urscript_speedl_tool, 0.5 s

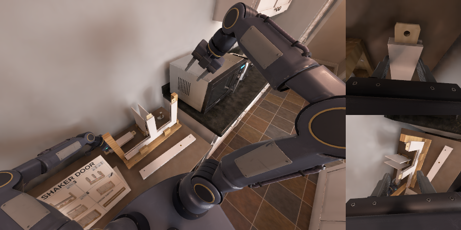R 91 260 471, -41 85 33, 78 51 -37, 57. L -418 768 383, 29 91 29, -71 0 71, 57. Base. Head -29 49. Camera 1597, 0 75 66, 100 0 0

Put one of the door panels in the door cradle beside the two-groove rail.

speedl(in_tool([-0.153, 0.000, 0.167, -0.26, 0.00, 0.93]), a=5) # right
rq_move(173) # right
speedl(in_tool([-0.008, 0.002, -0.161, -0.35, 0.21, 0.57]), a=5) # left
rq_move(147) # left
set_base([0.000, 0.000, 0.000])
set_head([0.00, 0.00])
